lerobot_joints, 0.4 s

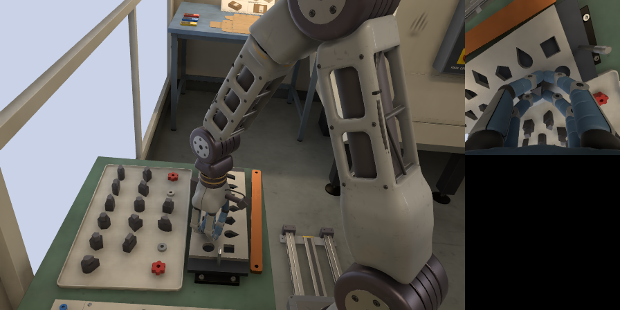R joints 47 22 132 -3 27 -107, 559 -291 872, -2 -1 -100, 46 89 -2, 0, tips 19 -4 145, 18 8 146, -18 6 145, -18 -7 146. Torso joints 385. Base. Camera 576 342 1518, -7 -83 -56, -100 1 10
{"j1.pos": 46.6, "j2.pos": 22.0, "j3.pos": 131.8, "j4.pos": -2.5, "j5.pos": 26.7, "j6.pos": -107.0, "grip.pos": 0, "thumb_x.pos": 19.0, "thumb_y.pos": -4.0, "thumb_z.pos": 145.5, "index_x.pos": 18.4, "index_y.pos": 7.9, "index_z.pos": 145.9, "middle_x.pos": -18.4, "middle_y.pos": 6.0, "middle_z.pos": 145.3, "ring_x.pos": -18.4, "ring_y.pos": -6.9, "ring_z.pos": 145.5, "t1.pos": 385.5, "forward.pos": 0.0, "left.pos": 0.0, "turn_left.pos": 0.0}

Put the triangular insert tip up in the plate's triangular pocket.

{"j1.pos": 46.6, "j2.pos": 22.2, "j3.pos": 131.9, "j4.pos": -2.6, "j5.pos": 26.4, "j6.pos": -107.0, "grip.pos": 0, "thumb_x.pos": 18.0, "thumb_y.pos": 0.0, "thumb_z.pos": 142.5, "index_x.pos": 18.4, "index_y.pos": -1.6, "index_z.pos": 140.4, "middle_x.pos": -18.4, "middle_y.pos": -1.5, "middle_z.pos": 140.8, "ring_x.pos": -18.4, "ring_y.pos": 1.6, "ring_z.pos": 141.0, "t1.pos": 385.5, "forward.pos": 0.0, "left.pos": 0.0, "turn_left.pos": 0.0}
